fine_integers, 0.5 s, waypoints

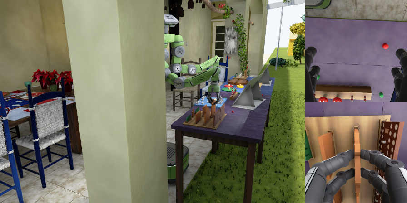R 556 -217 916, 0 0 -100, 100 -2 0, 2, tips 19 -7 146, 18 11 146, -18 11 146, -18 -8 146. L 400 502 931, 0 0 -100, 0 100 0, 126, tips 18 74 147, 18 -74 147, -18 -74 147, -18 74 147. Base. Camera 972 -2005 1447, -46 84 -27, 88 47 -4
55592,-21742,91570,22364,21991,-29,213,1857,-693,14639,1842,1120,14629,-1842,1081,14614,-1842,-751,14563,39984,50227,93069,-7,31404,-38,12610,1842,7399,14658,1842,-7407,14654,-1842,-7407,14654,-1842,7406,14654,0,0,0

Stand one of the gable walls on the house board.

55264,-15178,94023,15267,27569,106,0,1856,895,13800,1842,-1162,13473,-1842,-1131,13502,-1842,1332,13429,39957,50242,93078,-7,31385,-46,12610,1842,7401,14657,1842,-7408,14653,-1842,-7408,14653,-1842,7409,14653,-25,-27,2
